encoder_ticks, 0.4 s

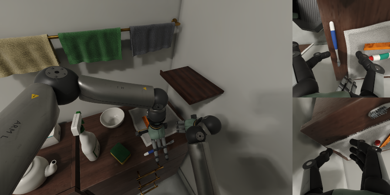R joints 1 0 1 124 65 -96 -150, 510 -292 52, 54 9 -84, 4 99 13, 45, tips 0 -32 145, 23 30 147, 0 30 146, -23 30 147. L joints 97 -5 -110 91 -68 5 13, 444 -105 69, 2 -4 -100, 99 11 2, 66, tips 0 49 145, 23 -102 129, 0 -35 136, -23 -102 129. Torso joints 724. Base. Head -8 42. Camera 137 -13 658, 73 -10 -67, -14 -99 0
2062,2047,2060,3460,2784,954,346,45,0,-32,145,23,30,147,0,30,146,-23,30,147,3156,1989,802,3084,1278,2107,2195,66,0,49,145,23,-102,129,0,-35,136,-23,-102,129,724,0,0,2048,1957,2525

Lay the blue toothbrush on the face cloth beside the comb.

2062,2047,2060,3460,2784,955,346,44,0,-32,145,23,30,147,0,31,147,-23,30,147,3139,1984,805,3090,1271,2088,2257,39,0,34,130,23,-103,130,0,-23,131,-23,-103,129,724,0,0,2048,1957,2525
